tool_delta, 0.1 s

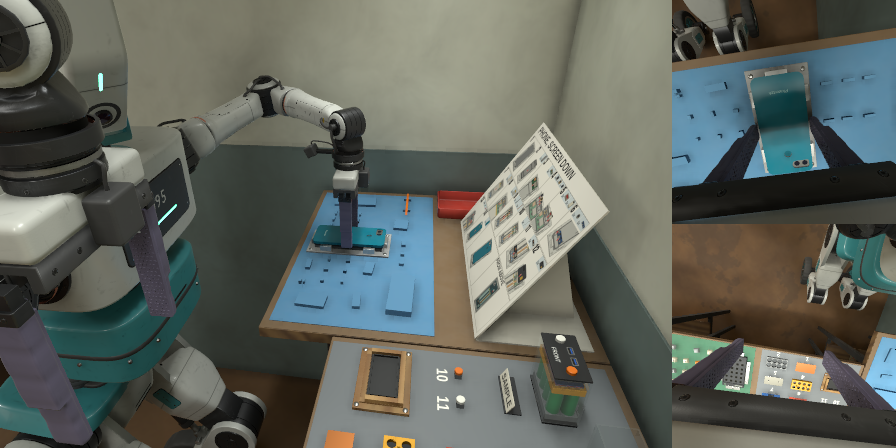R -192 283 283, 0 100 0, 14 0 99, 128. L 16 535 913, 0 100 0, 17 0 98, 82. Base. Camera 568, -2 49 87, 100 3 0

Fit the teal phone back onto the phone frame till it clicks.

R500500500 L500500493500500500460 B500500500
